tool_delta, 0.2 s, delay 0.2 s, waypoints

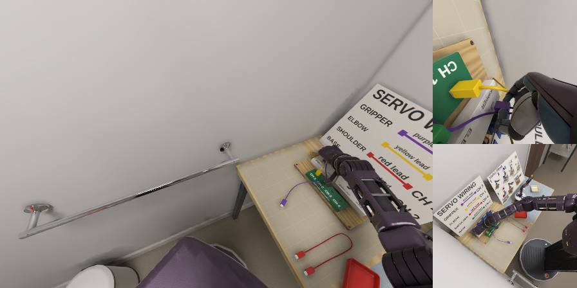R 461 562 371, 52 81 27, -37 -7 93, 4, tips 13 27 90, 15 49 92, 5 38 53, -8 36 47, -18 35 43. Base. Camera 1430, 0 78 63, 100 0 0

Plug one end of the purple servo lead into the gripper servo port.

R503499502500500500496t502508497i501492496m500500500r500500500l500500500 B500500500
